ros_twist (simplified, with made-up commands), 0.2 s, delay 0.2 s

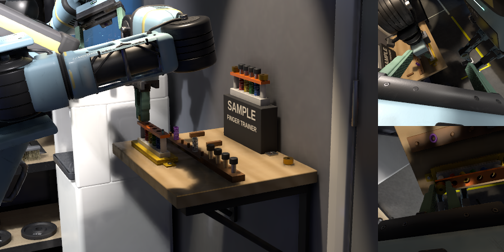R 395 43 82, -1 0 -100, 6 -100 0, 20. L 341 198 260, -16 -77 -61, -80 47 -38, 110. Camera -46 -1386 443, 35 90 -25, 93 -37 -2

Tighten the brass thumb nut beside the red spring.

right_twist: {linear: {x: 0.001, y: 0.000, z: -0.002}, angular: {x: 0.00, y: -0.01, z: 0.29}}
right_gripper: {position: 0.013}
left_twist: {linear: {x: 0.000, y: 0.000, z: 0.000}, angular: {x: 0.00, y: 0.00, z: 0.00}}
left_gripper: {position: 0.110}
